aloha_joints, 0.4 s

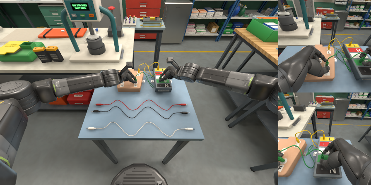R joints 82 42 -100 89 -133 35 -81, 606 -137 67, 14 55 -83, 96 -27 -1, 9, tips 15 30 124, 15 64 125, 6 43 70, -10 40 62, -21 39 57. L joints 75 32 -93 92 31 -43 113, 590 27 68, 18 -59 -78, -97 -26 -3, 7, tips 15 -31 124, 16 -62 125, 7 -44 65, -10 -41 59, -22 -41 54. Torso joints 348. Base. Head 0 49. Camera 76 -1 557, 65 0 -76, 0 -100 0
[1.303, 0.556, -1.616, 1.601, 0.540, -0.758, 1.970, 0.07, 0.015, -0.031, 0.124, 0.016, -0.062, 0.125, 0.007, -0.044, 0.065, -0.010, -0.041, 0.059, -0.022, -0.041, 0.054, 1.430, 0.741, -1.747, 1.559, -2.320, 0.606, -1.409, 0.09, 0.015, 0.030, 0.124, 0.015, 0.064, 0.125, 0.006, 0.043, 0.070, -0.010, 0.040, 0.062, -0.021, 0.039, 0.057, 0.348, 0.000, 0.000, 0.000, 0.000, 0.857]

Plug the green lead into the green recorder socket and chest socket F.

[1.310, 0.550, -1.612, 1.601, 0.551, -0.766, 1.965, 0.08, 0.015, -0.030, 0.124, 0.015, -0.063, 0.125, 0.006, -0.043, 0.072, -0.010, -0.040, 0.065, -0.021, -0.039, 0.058, 1.437, 0.736, -1.747, 1.552, -2.306, 0.608, -1.419, 0.09, 0.015, 0.030, 0.124, 0.016, 0.064, 0.125, 0.006, 0.044, 0.074, -0.010, 0.040, 0.066, -0.021, 0.039, 0.059, 0.349, 0.000, 0.000, 0.000, -0.002, 0.855]
